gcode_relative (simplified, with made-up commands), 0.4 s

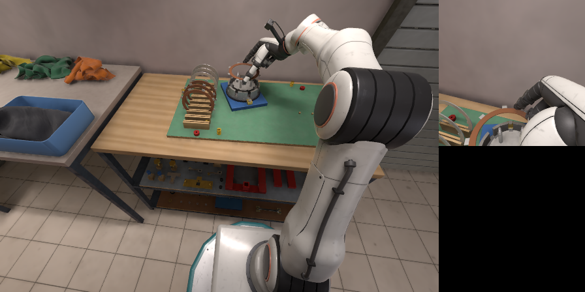R 772 114 917, 4 58 -82, 100 1 5, 92, tips 22 -10 177, 21 142 178, 9 64 88, -15 61 79, -31 60 72. Base. Head 5 52. Camera 17 163 1313, 62 6 -78, 9 -100 0

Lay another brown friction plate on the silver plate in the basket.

G91 G1 X7.7 Y-3.0 Z-18.1 A2.4 B2.2 C-2.4 S76.9
